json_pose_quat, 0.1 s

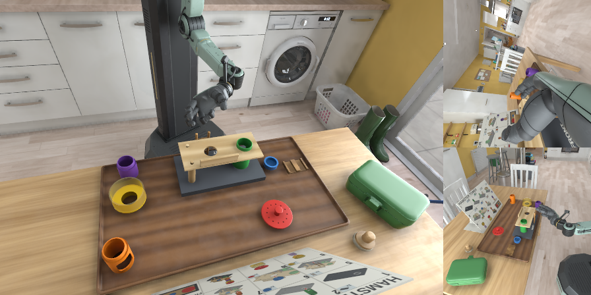R 495 -254 183, 82 -53 22, -42 -82 -40, 88, tips 20 4 149, 31 110 150, 8 113 150, -13 48 79. Base. Camera 951 -625 659, -49 48 -73, 63 77 9
{"arm": {"position": [0.495, -0.254, 0.183], "rotation": [0.057, 0.548, -0.298, 0.780], "gripper": 0.088, "thumb": [0.020, 0.004, 0.149], "index": [0.031, 0.110, 0.150], "middle": [0.008, 0.113, 0.150], "ring": [-0.013, 0.048, 0.079]}, "base": [0.000, 0.000, 0.000]}

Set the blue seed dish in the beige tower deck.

{"arm": {"position": [0.507, -0.243, 0.214], "rotation": [0.005, 0.463, -0.385, 0.798], "gripper": 0.072, "thumb": [0.020, 0.010, 0.149], "index": [0.031, 0.100, 0.150], "middle": [0.008, 0.102, 0.150], "ring": [-0.013, 0.049, 0.079]}}
